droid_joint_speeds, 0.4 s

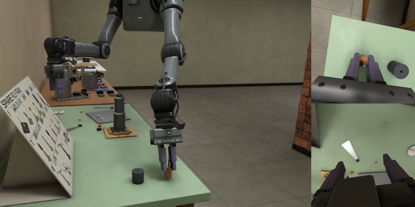R joints 29 -15 -25 68 1 -100 27, 541 22 188, 0 0 -100, 0 -100 0, 94. L joints 20 28 32 41 -2 -56 -147, 429 724 44, 11 32 -94, 94 -34 0, 21. Torso joints 553. Base. Camera 960 1319 438, -60 -76 -23, -79 61 3

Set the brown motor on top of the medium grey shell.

[0.00, 0.00, 0.00, 0.00, 0.00, 0.00, 0.00, 0.00, -0.41, -0.34, 0.16, 1.05, 0.00, -0.53, -0.06, 1.00, 0.000, 0.000, 0.000, 0.000]
